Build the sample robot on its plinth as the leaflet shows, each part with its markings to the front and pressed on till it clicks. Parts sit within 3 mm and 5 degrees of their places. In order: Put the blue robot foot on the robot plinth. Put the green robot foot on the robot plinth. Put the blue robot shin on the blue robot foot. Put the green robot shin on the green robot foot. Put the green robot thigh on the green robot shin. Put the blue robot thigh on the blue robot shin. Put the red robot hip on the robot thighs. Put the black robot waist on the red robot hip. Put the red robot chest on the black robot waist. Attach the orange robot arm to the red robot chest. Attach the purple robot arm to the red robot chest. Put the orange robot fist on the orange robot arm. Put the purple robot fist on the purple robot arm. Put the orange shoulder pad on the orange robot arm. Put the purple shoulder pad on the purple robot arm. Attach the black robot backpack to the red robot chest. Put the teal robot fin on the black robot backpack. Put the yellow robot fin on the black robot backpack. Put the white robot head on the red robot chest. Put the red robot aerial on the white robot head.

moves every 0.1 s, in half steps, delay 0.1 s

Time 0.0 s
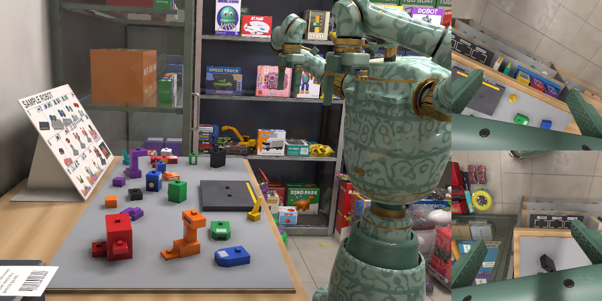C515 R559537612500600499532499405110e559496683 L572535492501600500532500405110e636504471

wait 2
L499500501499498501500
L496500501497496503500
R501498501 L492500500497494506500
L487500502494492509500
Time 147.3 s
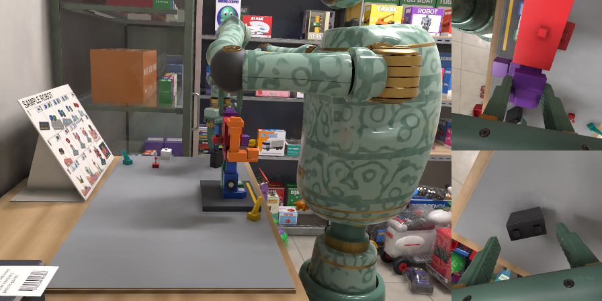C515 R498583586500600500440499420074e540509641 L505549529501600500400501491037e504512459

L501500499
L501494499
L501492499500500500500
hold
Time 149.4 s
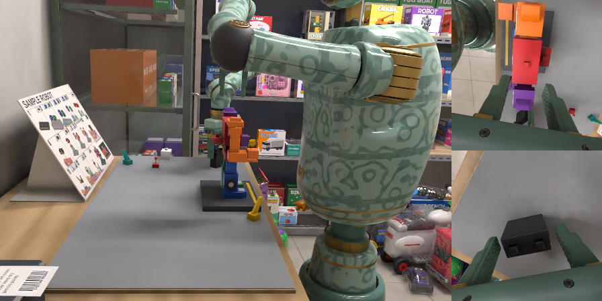C515 R498593585499600499440499420074e537512640 L506533511500600500400500509043e504500443

R500508500 L509532383499536499500
R501502501500500500460 L509550383499536499500e542536381
R503498500500500500460 L510564381497536500500e554542382
R501498499500500500460 L510570381497534500500
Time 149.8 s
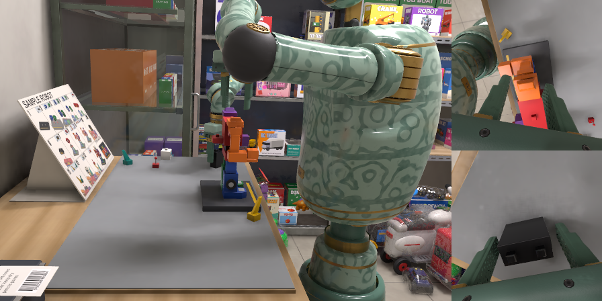C515 R498596585499600499440499420069e537513640 L508539486500600501407500536043e511505416

R500498500500500500490 L509572383499534499500
R500500500500500500490 L511574384499536499500
R500500500500500500490 L509574394499532499500
L506572411499526501500
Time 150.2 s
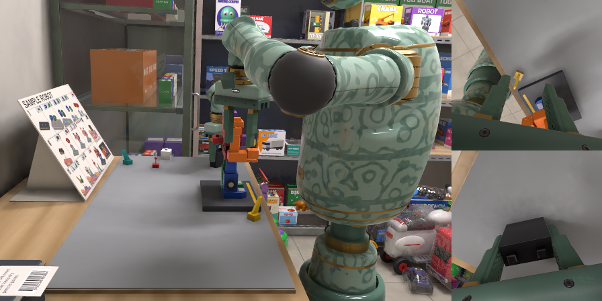C515 R498596585499600499440498420053e537513640 L510555460501600501420500560043e530513391

L505564438499518501500
L504554462497512500500
L503538483
L501524496
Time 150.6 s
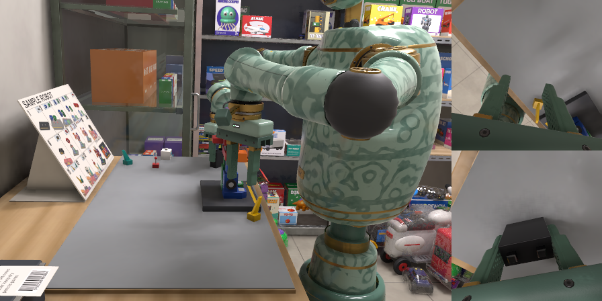C515 R498596585499600499440499420053e537513640 L512570445501600500430501571043e545518382

L503510500500500500500
hold
L500498500
hold
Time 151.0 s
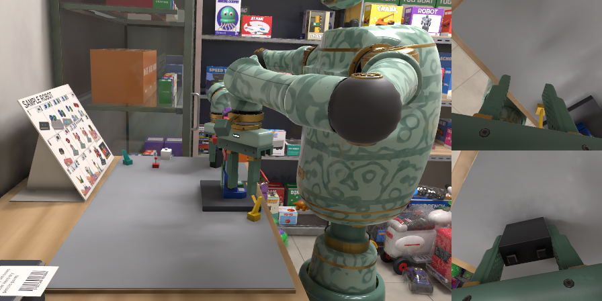C515 R498596585499600499440499420053e537513640 L512573445501600500430501572043e546519381

L500500500
hold
L500500500
hold
L500500500
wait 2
R503488500
R501474499
R500452497500502500500
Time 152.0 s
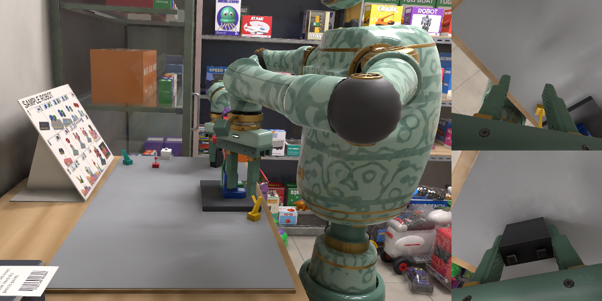C515 R498595585499600499440499420053e537513640 L511573445501600500430501572043e546519381

R499430493500506500500
R500416477501520499500
R500406460501538499500
R498400439500556500500e462458476
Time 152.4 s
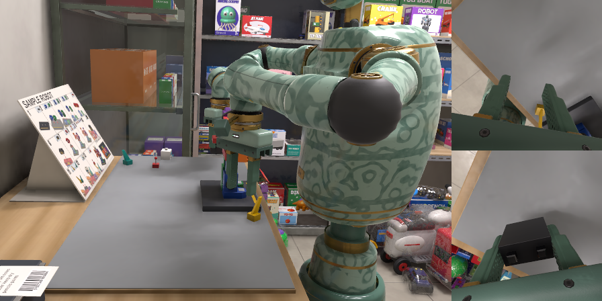C515 R498581583499600499434498425053e539509641 L512573445501600500430501572043e546519381

R498400422500572500500
R499398412499580499500
R498398408499582499500
R498400408499584499500
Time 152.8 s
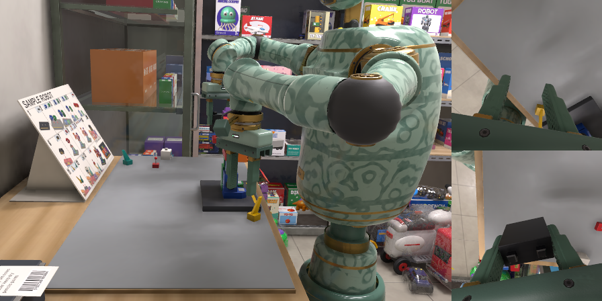C515 R498559567499600500406499466053e528499633 L511573445501600500430501572043e546519381

R498402408499584499500
R498404411500584500500
R498408408500584500500
R499428409499582501500
